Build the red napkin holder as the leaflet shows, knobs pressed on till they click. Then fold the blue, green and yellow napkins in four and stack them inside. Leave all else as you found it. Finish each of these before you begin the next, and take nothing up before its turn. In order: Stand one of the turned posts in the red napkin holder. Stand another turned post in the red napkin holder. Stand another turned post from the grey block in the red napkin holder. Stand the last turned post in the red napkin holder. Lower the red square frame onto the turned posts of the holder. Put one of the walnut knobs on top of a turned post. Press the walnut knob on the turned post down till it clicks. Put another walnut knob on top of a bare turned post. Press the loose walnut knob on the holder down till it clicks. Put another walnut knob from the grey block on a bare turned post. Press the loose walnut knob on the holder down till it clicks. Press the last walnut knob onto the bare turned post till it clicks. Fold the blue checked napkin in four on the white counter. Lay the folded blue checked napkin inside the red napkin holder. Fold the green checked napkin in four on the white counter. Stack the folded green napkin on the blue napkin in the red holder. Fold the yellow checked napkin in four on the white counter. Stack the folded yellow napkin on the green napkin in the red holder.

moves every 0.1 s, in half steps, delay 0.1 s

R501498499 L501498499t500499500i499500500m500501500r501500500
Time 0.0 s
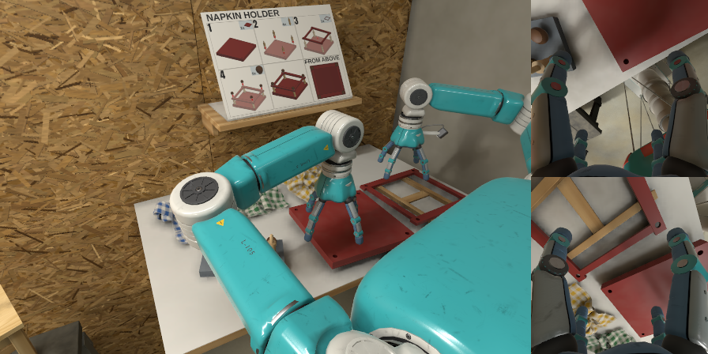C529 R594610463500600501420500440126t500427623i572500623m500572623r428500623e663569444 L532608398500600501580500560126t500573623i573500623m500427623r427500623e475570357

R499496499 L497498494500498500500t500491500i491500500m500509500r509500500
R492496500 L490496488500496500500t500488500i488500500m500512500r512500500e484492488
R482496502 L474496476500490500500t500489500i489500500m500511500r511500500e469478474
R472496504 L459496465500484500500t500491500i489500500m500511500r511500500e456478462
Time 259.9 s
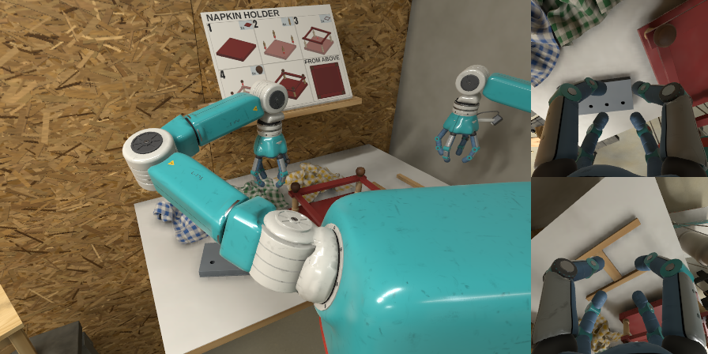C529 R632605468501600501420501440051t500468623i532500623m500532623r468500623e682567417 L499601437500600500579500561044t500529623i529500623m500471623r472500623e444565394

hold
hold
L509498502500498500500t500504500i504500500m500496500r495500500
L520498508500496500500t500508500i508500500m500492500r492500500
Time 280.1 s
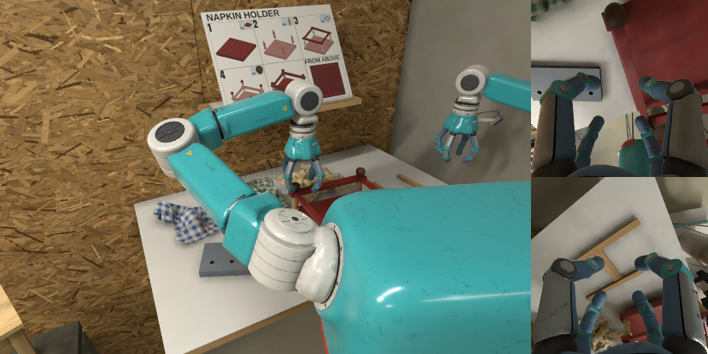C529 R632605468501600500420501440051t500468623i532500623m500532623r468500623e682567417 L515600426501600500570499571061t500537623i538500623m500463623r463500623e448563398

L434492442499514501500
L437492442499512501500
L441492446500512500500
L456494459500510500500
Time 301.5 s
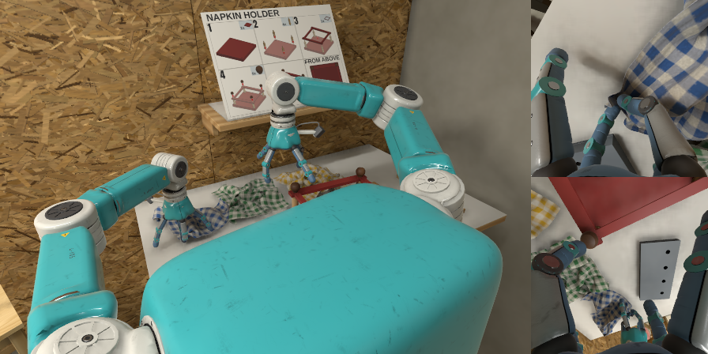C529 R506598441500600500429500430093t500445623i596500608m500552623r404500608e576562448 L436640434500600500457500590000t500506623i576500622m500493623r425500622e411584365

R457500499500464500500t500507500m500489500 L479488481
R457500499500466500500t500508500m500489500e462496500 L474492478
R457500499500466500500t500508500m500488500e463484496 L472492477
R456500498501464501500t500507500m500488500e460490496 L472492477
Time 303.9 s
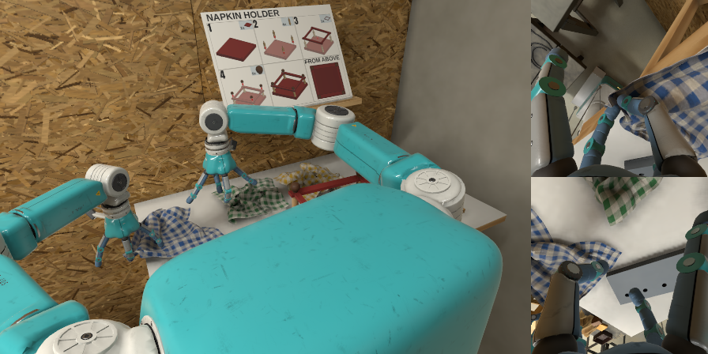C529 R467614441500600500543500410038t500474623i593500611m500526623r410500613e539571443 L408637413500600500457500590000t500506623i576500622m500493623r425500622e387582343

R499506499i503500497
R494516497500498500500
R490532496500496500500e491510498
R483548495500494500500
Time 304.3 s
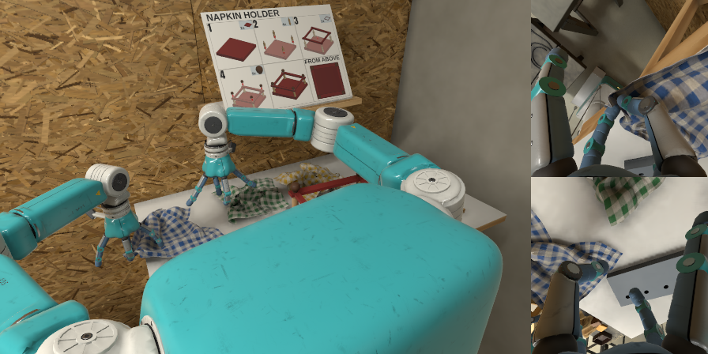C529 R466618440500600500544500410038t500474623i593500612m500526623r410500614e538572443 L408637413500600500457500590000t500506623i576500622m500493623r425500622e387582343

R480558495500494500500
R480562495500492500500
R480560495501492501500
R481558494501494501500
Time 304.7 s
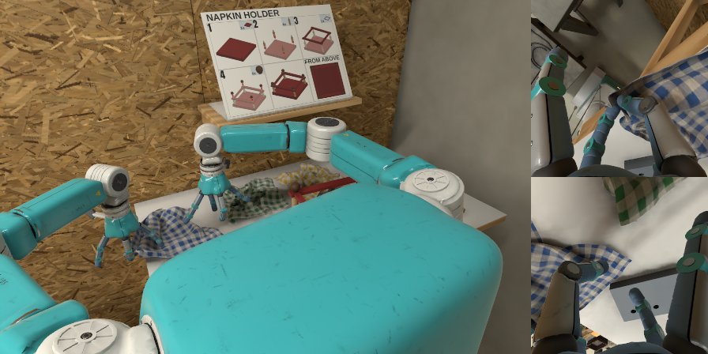C529 R462630440500600500549500413038t500474623i593500612m500526623r410500614e534578442 L408637413500600500457500590000t500506623i576500622m500493623r425500622e387582343

R487548496500496500500
R493538499
R497530497
R500524497
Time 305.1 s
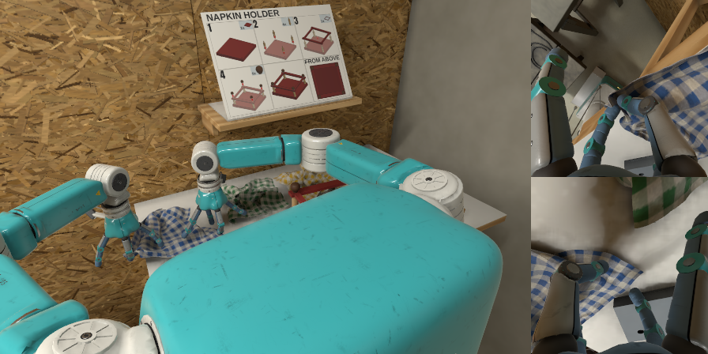C529 R459640439501600500551500414038t500474623i593500612m500526623r410500614e531584440 L408637413500600500457500590000t500506623i576500622m500493623r425500622e387582343

R501514499
R501508499
R501502499
hold
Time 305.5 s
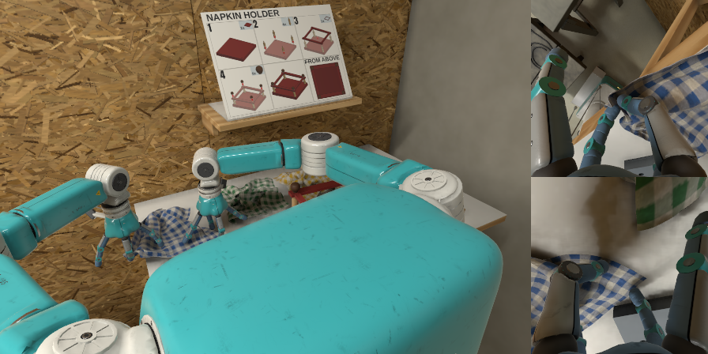C529 R459644439500600500551500414038t500474623i593500612m500526623r410500614e531587440 L408637413500600500457500590000t500506623i576500622m500493623r425500622e387582343

hold
R501498499
R501502499
R501504499
R501504499
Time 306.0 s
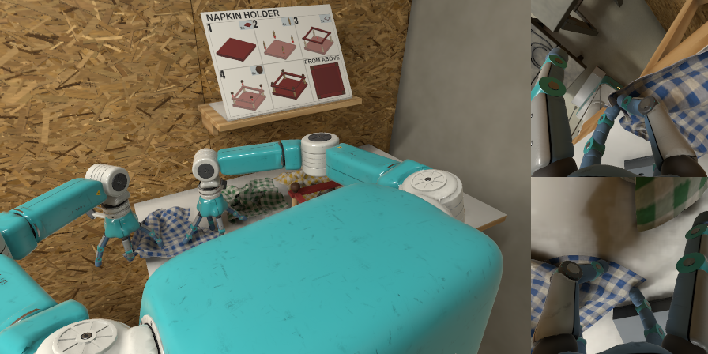C529 R459645439500600500551500414038t500474623i593500612m500526623r410500614e531587440 L408637413500600500457500590000t500506623i576500622m500493623r425500622e387582343

hold
R500500497t500499500
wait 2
R501500499t500503500m500497500r494500495
Rt500505500m500495500
R501502499r494500495
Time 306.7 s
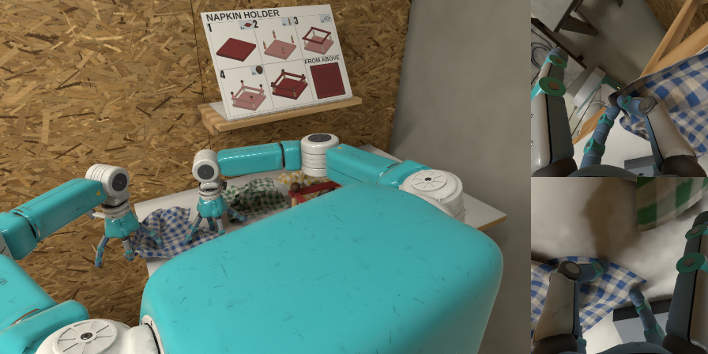C529 R459645439500600500551500414036t500475623i593500612m500525623r409500613e531587440 L408637413500600500457500590000t500506623i576500622m500493623r425500622e387582343

R501504499t500505500m500495500
Rt500504500m500496500
Rt500504500m500496500
Rt500504500m500496500
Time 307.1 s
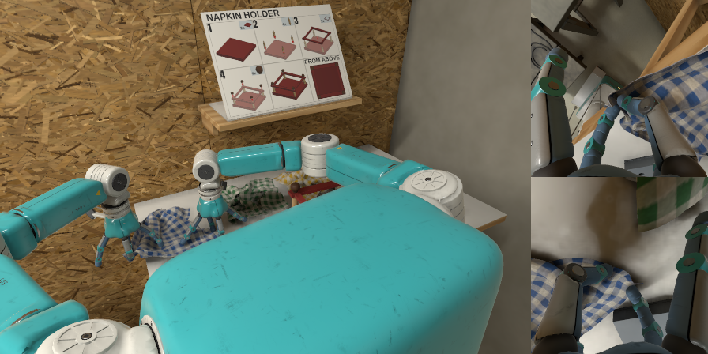C529 R459645439500600500551500414025t500481623i593500612m500520623r404500609e531587440 L408637413500600500457500590000t500506623i576500622m500493623r425500622e387582343

Rt500504501m500496501
R501504499t500503501
Rt500503501m500496501
Rt500504500m500496500
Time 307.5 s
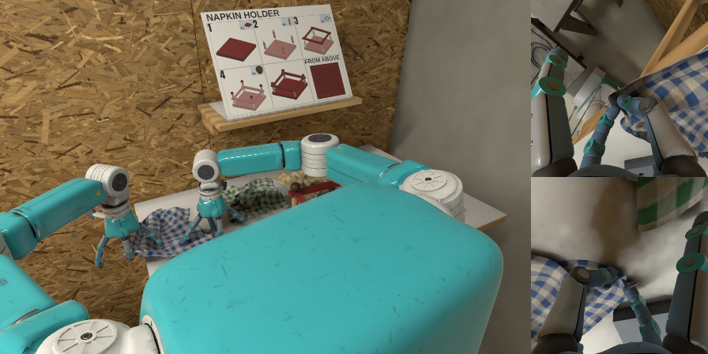C529 R459645439500600500551500414014t500487623i593500612m500515623r404500609e531587440 L408637413500600500457500590000t500506623i576500622m500493623r425500622e387582343

Rt500504500m500496500
R501504499t500504500m500496500
Rt500504501m500496501
Rt500503501m500497501
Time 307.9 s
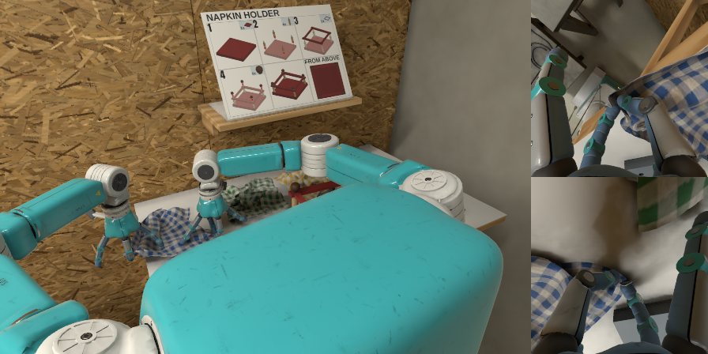C529 R459645439500600500551500414004t500492622i593500612m500509622r404500609e531587439 L408637413500600500457500590000t500506623i576500622m500493623r425500622e387582343

Rt500503501m500496501
Rt500505500m500495500
Rt500506497m500492496
Rt500522484i501500499m500470476r502500502
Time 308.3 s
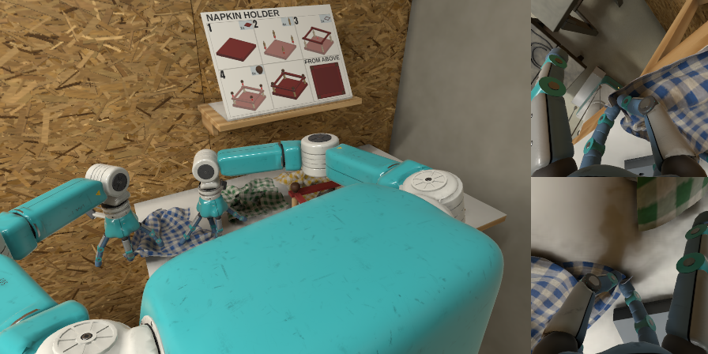C529 R459645439500600500551500414001t500494624i593500612m500508624r404500609e531587439 L408637413500600500457500590000t500506623i576500622m500493623r425500622e387582343

R501504499t500534468i499500501m500457451r505500504
Rt500537461i496500503m500455440r507500506
Ri495500503
R501504499i495500503r505500504
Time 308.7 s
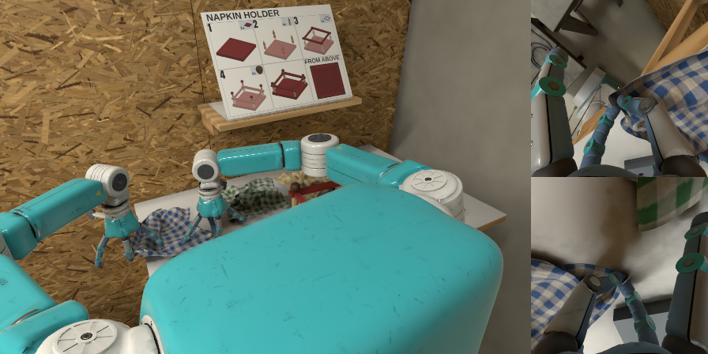C529 R459645439500600500551500414000t500496623i590500614m500508623r408500613e531587439 L408637413500600500457500590000t500506623i576500622m500493623r425500622e387582343

Ri494500504m500455441r505500504
Rt500536462i494500503r505500503
Ri494500503
Ri494500503r502500501
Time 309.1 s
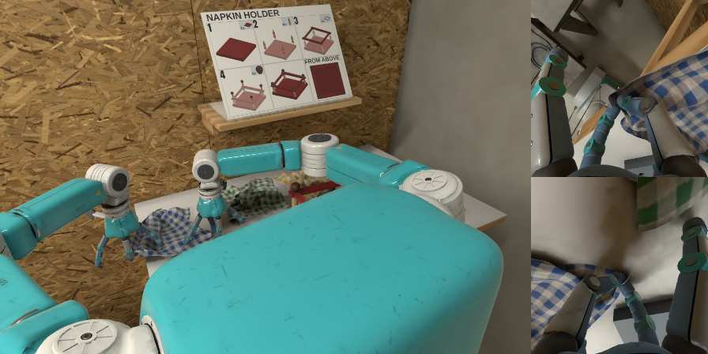C529 R459645439500600500551500414000t500496623i583500618m500508623r414500617e531587439 L408637413500600500457500590000t500506623i576500622m500493623r425500622e387582343

Ri494500503r504500502
Rr505500503
Ri496500502r505500503
R501500499r505500502 L501496499
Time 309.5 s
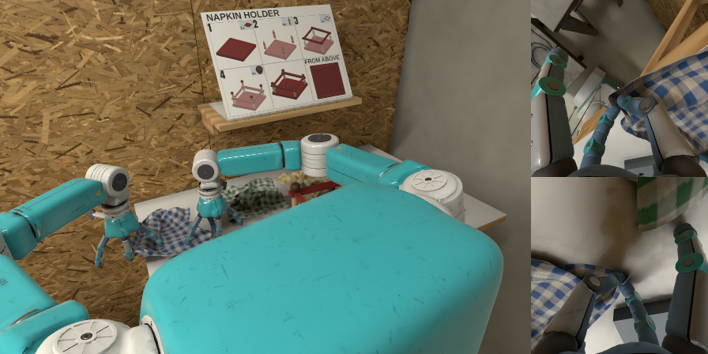C529 R459645439500600500551500414000t500496623i577500621m500508623r418500619e531587439 L408637413500600500457500590000t500506623i576500622m500493623r425500622e387582343

R503492497500502500500 L501494499
R504480498r502500501 L501488499
R506468497501504501500r503500501 L501482499
R505454494503506503500r502500501 L501474499501500501500
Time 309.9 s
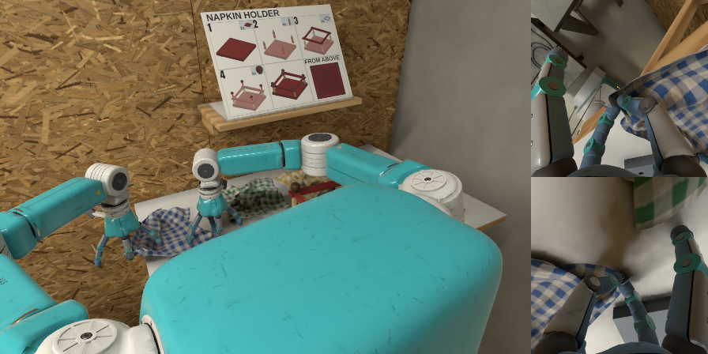C529 R459644439500600500550500413000t500496623i576500622m500507623r423500621e531587440 L408636413500600500457500590000t500506623i576500622m500493623r425500622e387581343

R505446494504506501500 L501466499503500503500
R506440497506504503500 L504454498507500504500
R507436498509502505500 L504444498510500504500
R508434497512502505500 L506438500512500505500
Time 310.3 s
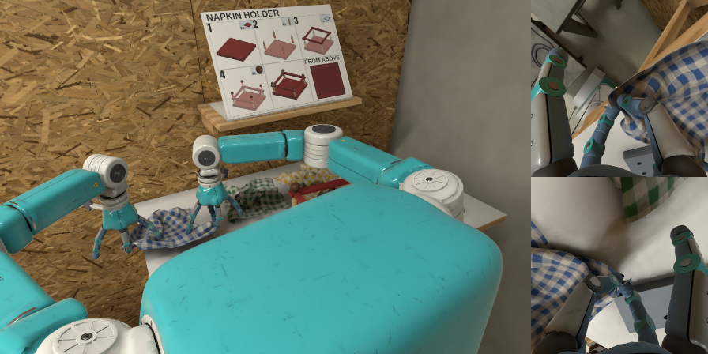C529 R460631439498600504546504411000t500496623i576500622m500507623r424500622e534579441 L409628413498600504457495590000t500506623i576500622m500493623r425500622e386576341

R508434497513502507500 L506436500512500505500
R508432497513502507500 L507436498512500505500
R510432498512502505500 L507434498513500507500
R508432497512500505500 L507434498513500507500
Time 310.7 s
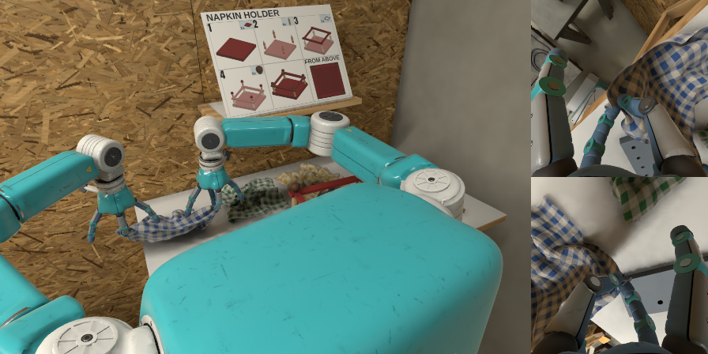C529 R461619439494599512545514412000t500496623i576500622m500507623r425500622e536573442 L410616413495599512457487590000t500506623i576500622m500493623r425500622e386571340

R508434497513500507500e510458498 L506434500513500507500
R507434498513502507500t500535463e507456495 L506436500512500505500
R507432498512502505500e508456494 L507436498512500505500
R505430494513500507500t500534464e508462494 L507434498513500507500
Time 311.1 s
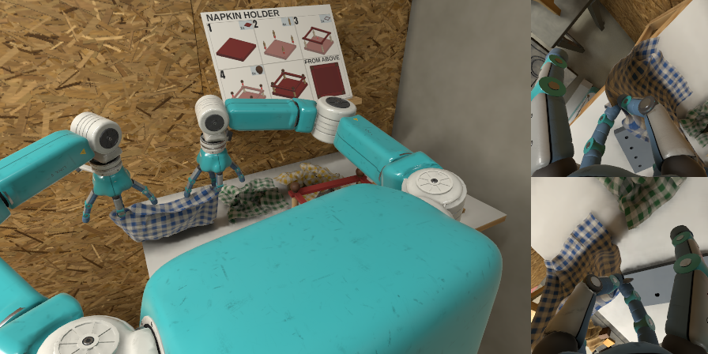C529 R463603439489597523543525413000t500497622i575500622m500506623r425500622e539562442 L411601413489597522458476588000t500506623i576500622m500493623r425500622e386563337

R508432494513500507500m500457442e508466494 L506436497513500507500
R508434497513500507500e510464493 L506436500513500507500
R507434498512502505500 L506436500513500507500
R507440498512502505500 L506442497512500505500
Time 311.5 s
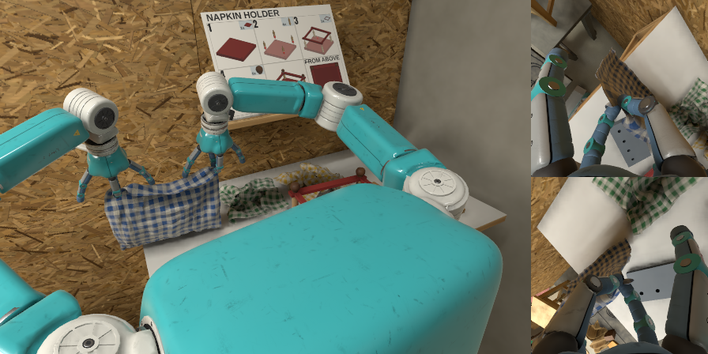C529 R464588438484594532541535416000t500498622i575500622m500506623r425500622e541554440 L412587413485594532460465585000t500506623i576500622m500493623r425500622e387557335

R506448497510500504500 L506450497509500505500
R504462498507500504500 L504462498507500504500
R503476500 L503476500
R501488499501500501500 L500488500
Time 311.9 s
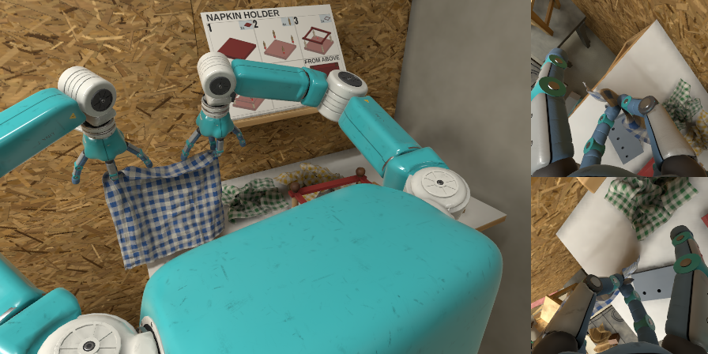C529 R465579439482591538539542418000t500498622i575500622m500506623r425500622e542550439 L413578413482591537461459582000t500506623i576500622m500493623r425500622e387553335

hold
hold
L503498497501500501500
hold
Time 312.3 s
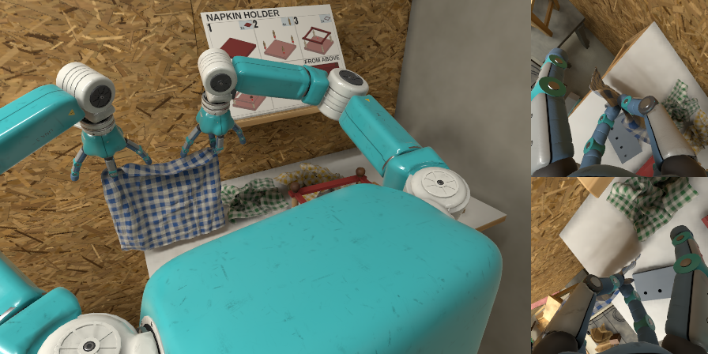C529 R465578439482591538539542418000t500498622i575500622m500506623r425500622e542549439 L413577413482591537461459582000t500506623i576500622m500493623r425500622e388553335

hold
hold
R501496499
hold
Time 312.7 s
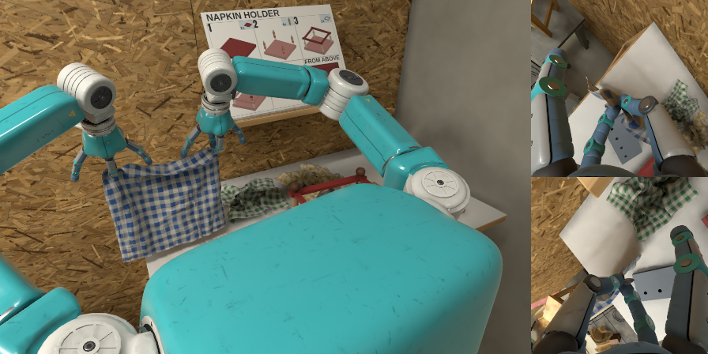C529 R465578439482591538539542418000t500498622i575500622m500506623r425500622e542549439 L413577413482591538461458582000t500506623i576500622m500493623r425500622e387553335

hold
hold
hold
hold
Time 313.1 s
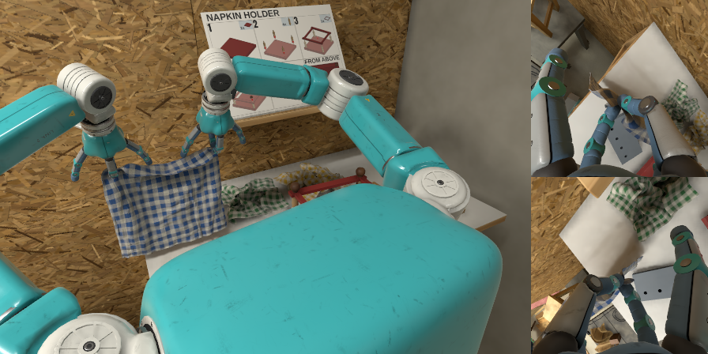C529 R465578439482591538539542418000t500498622i575500622m500506623r425500622e542549438 L413577413482591538461458582000t500506623i576500622m500493623r425500622e387553335

L501496499
hold
hold
hold
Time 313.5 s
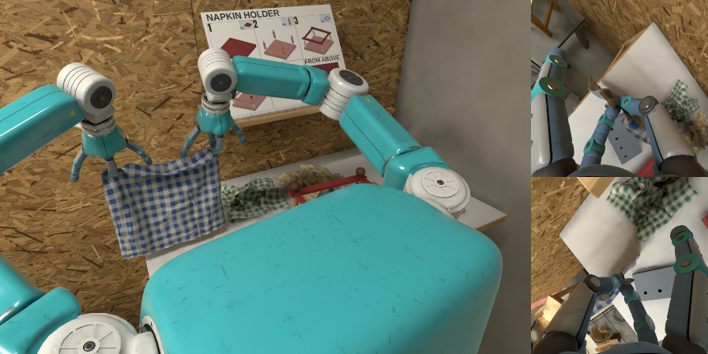C529 R465578439482591538539542418000t500498622i575500622m500506623r425500622e542549438 L413577413482591538461458582000t500506623i576500622m500493623r425500622e388553335

hold
hold
hold
hold
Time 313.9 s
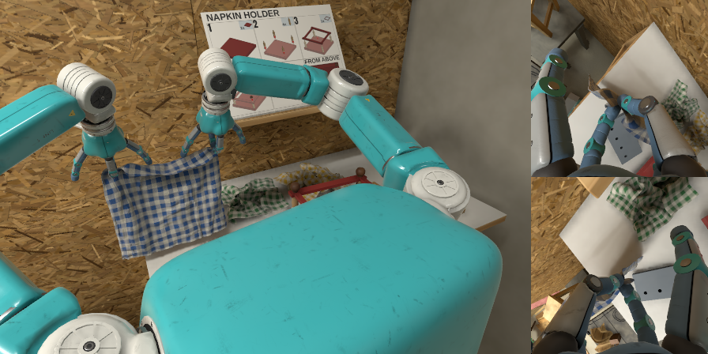C529 R465578439482591538539542418000t500498622i575500622m500506623r425500622e542549438 L413577413482591538461458582000t500506623i576500622m500493623r425500622e388553335

hold
hold
hold
hold
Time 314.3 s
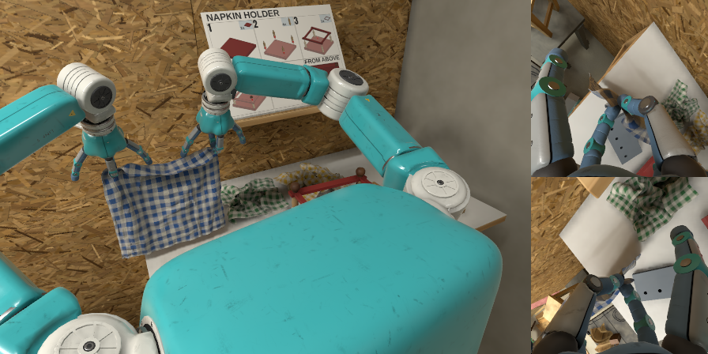C529 R465578439482591538539542418000t500498622i575500622m500506623r425500622e542549438 L413577413482591538461458582000t500506623i576500622m500493623r425500622e388553335

hold
hold
hold
hold
hold
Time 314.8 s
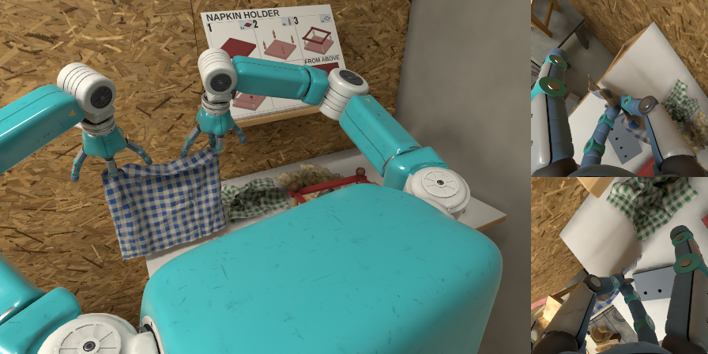C529 R465578439482591538539542418000t500498622i575500622m500506623r425500622e542549438 L413577413482591538461458582000t500506623i576500622m500493623r425500622e388553335

hold
hold
hold
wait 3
R503500497503502503500 L501498499503500500500
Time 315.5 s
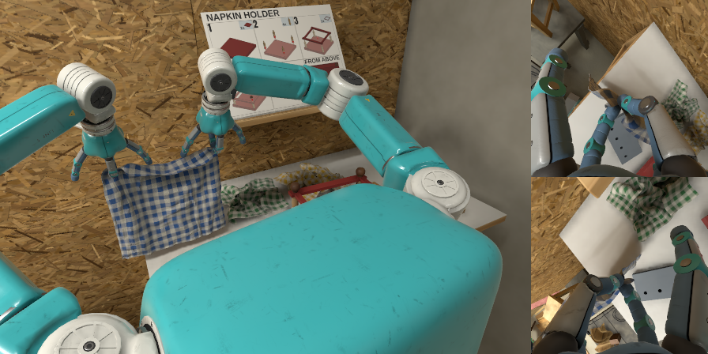C529 R465578439482591538539542418000t500498622i575500622m500506623r425500622e542549438 L413577413482591538461458582000t500506623i576500622m500493623r425500622e388553335

R503502497504504504500 L501502496504498501500
R506504497509504505500 L501506496509496502500
R508506497512506508500 L503508494513496504500
R511510497513508512500t500533465 L504512493516496504500
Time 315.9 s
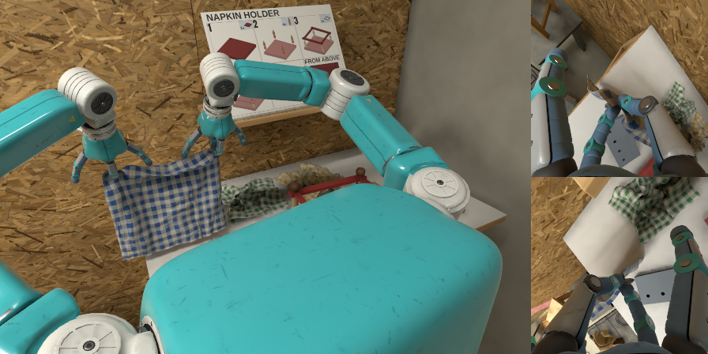C529 R466579438479587544535549420000t500498622i575500622m500506623r425500622e543550439 L413579413479588543460452578000t500506623i576500622m500493623r425500622e386554333

R511514497516510515500 L505514491519494503500
R510516498516510515500 L503516494519494503500
R507516501515510514500m500456441 L500518497517494505500
R503518506513508512500 L499520504516494504500
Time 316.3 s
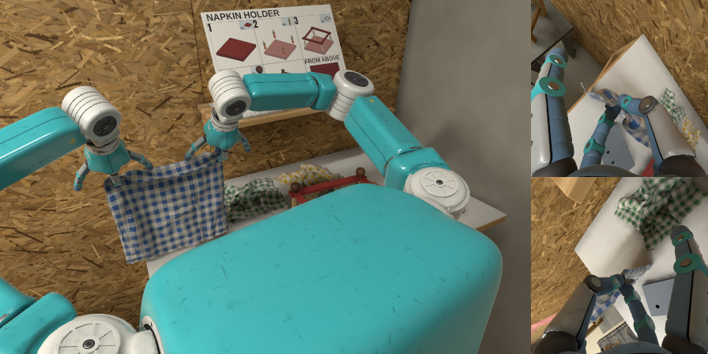C529 R468582439474580554525559423000t500498621i575500622m500507623r425500622e546551441 L413582412475582552459443571000t500506623i576500622m500493623r425500622e384556329

R498522511510506512500 L495522512511496502500
R492524520509506511500 L491526519510496501500
R488526525507506510500 L490526523510496501500
R488528525507506510500 L488528525508496500500
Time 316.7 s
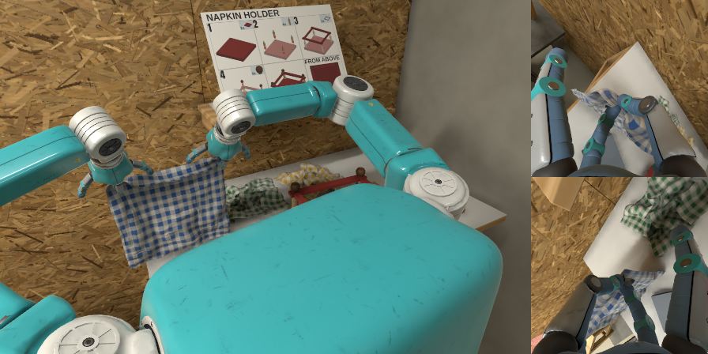C529 R466588442471573561515567427000t500499621i575500622m500507623r425500622e547554442 L411588416472576558457436564000t500506623i576500622m500493623r425500622e382560329

R488528525507506510500 L488528527508496500500
R487526526507504510500 L488528527507496501500
R487526526506504508500 L487526526507496501500
R487528526506504508500 L488526525507498501500
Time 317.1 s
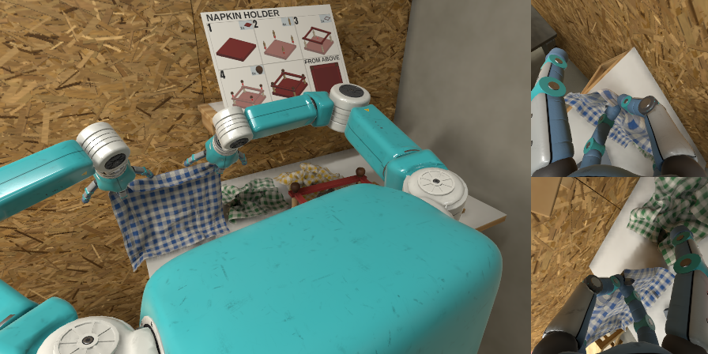C529 R463594449468568566508572431000t500499621i575500622m500507623r425500622e546559443 L408594422470573561455432559000t500506623i576500622m500493623r425500622e382565331

R487526526505504507500 L488526525506498500500
R488526527504502504500 L487526526506498500500
R488526527503502503500 L488526527e503514511
R487526526 L488528527
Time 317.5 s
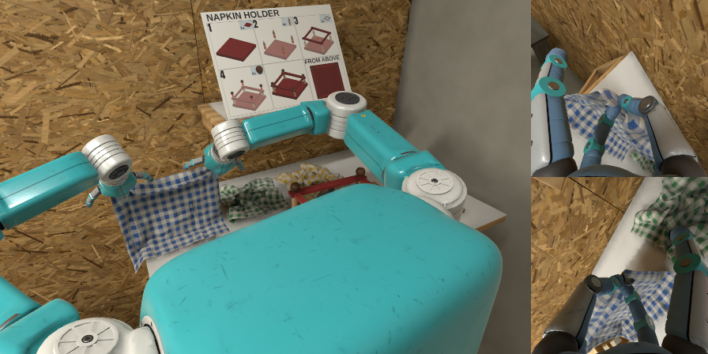C529 R460601455467564569504574433000t500499621i575500622m500507623r425500622e545564444 L405601428469570564455430555000t500506623i576500622m500493623r425500622e382570333

R487526526 L487526526
R487526526 L487526526
R488526527 L488524527
R488526527 L488526527
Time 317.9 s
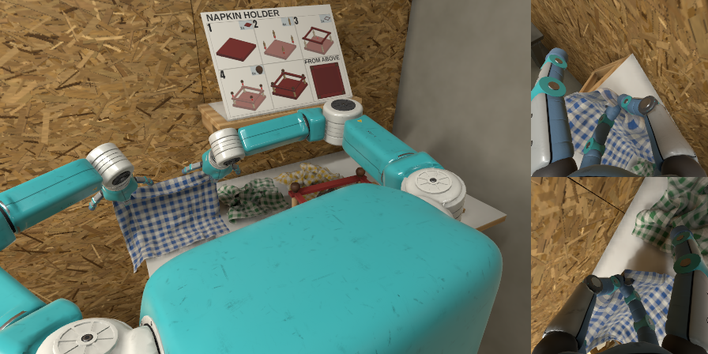C529 R457607461468564570503574433000t500499621i575500622m500507623r425500622e544568445 L402607435469570564455430555000t500506623i576500622m500493623r425500622e384573337

R487526526 L487526526
R487524526 L487526526
R487524526 L487526526
R487526529 L488526527
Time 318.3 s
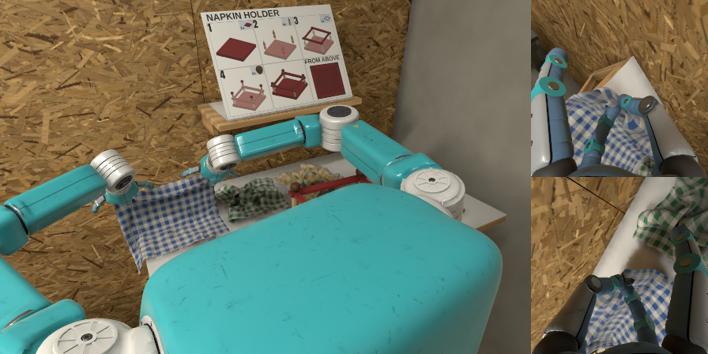C529 R454614468468564570503574433000t500499621i575500622m500507623r425500622e542573445 L399614442469570564455430555000t500506623i576500622m500493623r425500622e386578341

R487526526 L487526526
R490520523 L490522523
R491516519 L491516519
R493512513 L495510514
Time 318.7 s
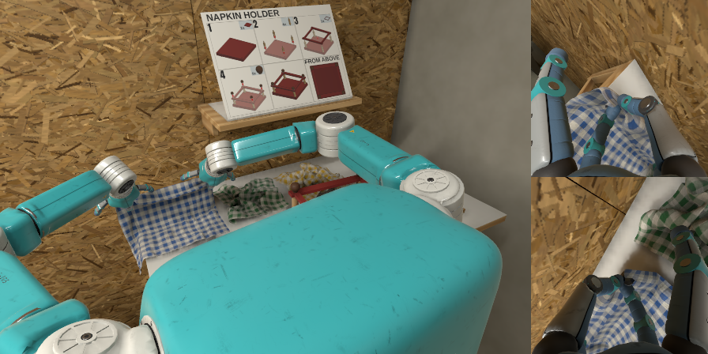C529 R452619473468564570503574433000t500499621i575500622m500507623r425500622e541576444 L397619447469570564455430555000t500506623i576500622m500493623r425500622e388581344

R496506507 L496506507
hold
L501498499
hold
hold
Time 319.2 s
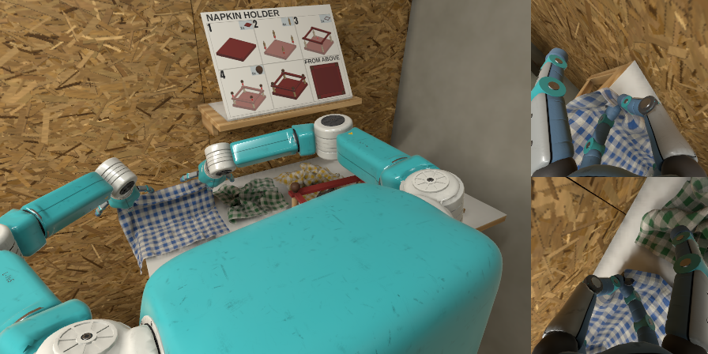C529 R451621475468564570503574433000t500499621i575500622m500507623r425500622e540577444 L396621449469570564455430555000t500506623i576500622m500493623r425500622e389582346

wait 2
R503498494499500501500 L503496494499500499500
R505498491497500500500 L505496491496500499500
R508498486494498497500 L508496486494500497500
R509498478493498496500 L512498478491500495500
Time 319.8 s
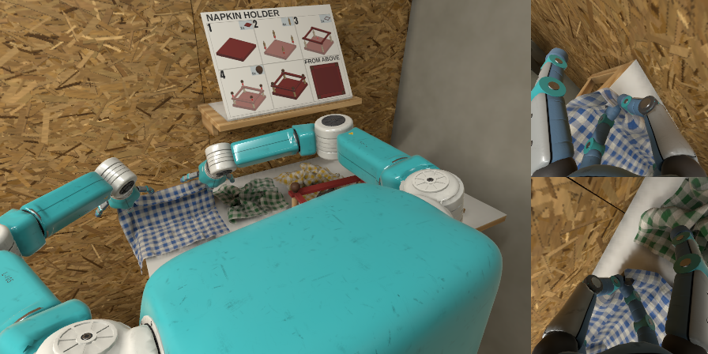C529 R451621474468565568504573432000t500499621i575500622m500507623r425500622e541577444 L396621448470572563454431557000t500506623i576500622m500493623r425500622e389582345

R513500471490498493500 L513500471488500495500
R514502470488498492500 L514500470487500493500
R514504470487498493500 L514502470486500492500
R513508471486498492500 L513508471484500494500
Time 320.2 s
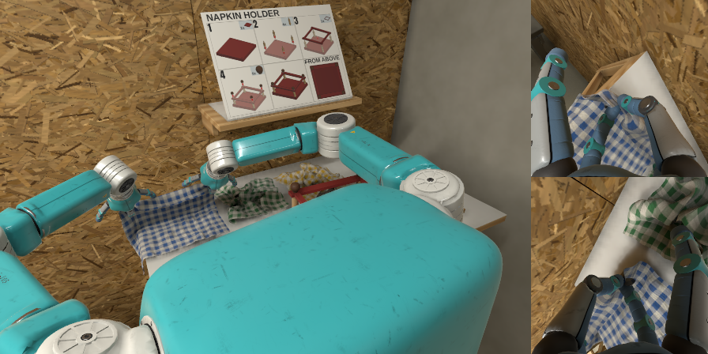C529 R454622469469571563508568427000t500499621i575500622m500507623r425500622e542576445 L399622442473577557452438561000t500506623i576500622m500493623r425500622e388581344

R514512473484498491500e500494500 L514512473483502495500
R514514473483498489500 L514514473484502494500
R513514474483498489500 L514514473484502494500
R513516474483498489500 L513516471484502494500
